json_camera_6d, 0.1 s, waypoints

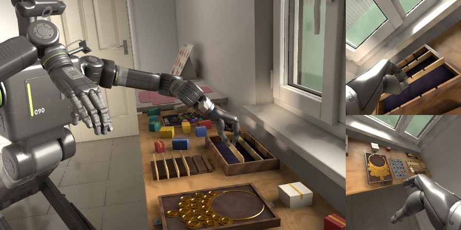R -192 20 747, 8 96 28, 79 11 -60, 96, tips 15 -12 123, 21 106 124, 4 106 125, -13 107 122, -28 104 102. L 197 95 1108, 19 95 25, -97 22 -7, 0, tips 15 -40 124, 22 -54 126, 5 -54 125, -10 -43 56, -22 -42 51. Base. Camera 466, -8 -96 -28
{"right": {"position": [-0.192, 0.020, 0.747], "rotation": [0.608, -0.267, 0.748, 0.790, 0.109, -0.603], "gripper": 0.096, "thumb": [0.015, -0.012, 0.123], "index": [0.021, 0.106, 0.124], "middle": [0.004, 0.106, 0.125], "ring": [-0.013, 0.107, 0.122], "little": [-0.028, 0.104, 0.102]}, "left": {"position": [0.197, 0.095, 1.108], "rotation": [0.124, 0.229, -0.966, -0.973, 0.219, -0.073], "gripper": 0.000, "thumb": [0.015, -0.040, 0.124], "index": [0.022, -0.054, 0.126], "middle": [0.005, -0.054, 0.125], "ring": [-0.010, -0.043, 0.056], "little": [-0.022, -0.042, 0.051]}, "base": [0.000, 0.000, 0.000]}

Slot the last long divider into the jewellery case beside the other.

{"right": {"position": [-0.192, 0.021, 0.747], "rotation": [0.608, -0.268, 0.747, 0.790, 0.106, -0.604], "gripper": 0.096, "thumb": [0.015, -0.012, 0.123], "index": [0.021, 0.106, 0.124], "middle": [0.004, 0.106, 0.125], "ring": [-0.013, 0.107, 0.122], "little": [-0.028, 0.104, 0.102]}, "left": {"position": [0.201, 0.095, 1.108], "rotation": [0.126, 0.232, -0.965, -0.980, 0.178, -0.085], "gripper": 0.001, "thumb": [0.017, -0.062, 0.115], "index": [0.021, -0.042, 0.121], "middle": [0.005, -0.045, 0.120], "ring": [-0.010, -0.043, 0.056], "little": [-0.021, -0.041, 0.051]}, "base": [0.000, 0.000, -0.001]}
